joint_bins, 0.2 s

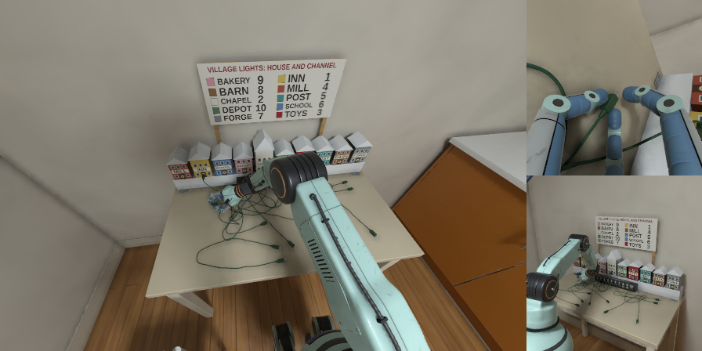R joints -15 56 79 -97 -47 100, 573 357 820, 14 81 -57, 86 19 48, 22, tips 0 -17 146, 18 10 147, -17 10 146. Torso joints 253. Base. Camera 54 198 1503, 69 -10 -71, -14 -99 0

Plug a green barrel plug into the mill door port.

128 128 128 128 128 128 27 128 132 128 124 126 128 131 126 128 128 128 128 128
